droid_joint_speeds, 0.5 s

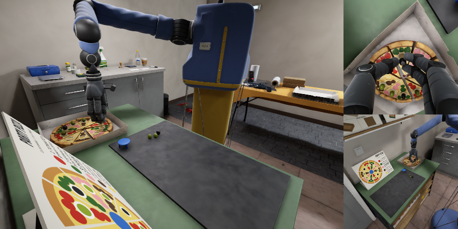R joints 112 58 -124 113 -72 4 121, 674 -417 69, 0 0 -100, 93 37 0, 8, tips 0 -15 176, 15 16 178, -15 15 178. Torso joints 696. Base. Camera 1194 134 394, -85 -32 -41, -36 93 2

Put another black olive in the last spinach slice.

[-0.01, 0.01, 0.00, 0.00, 0.01, -0.01, -0.01, 0.97, 0.000, 0.000, 0.000, 0.000, 0.000, 0.000, 0.000, 0.000, 0.000, 0.000, 0.000, 0.000, 0.000]
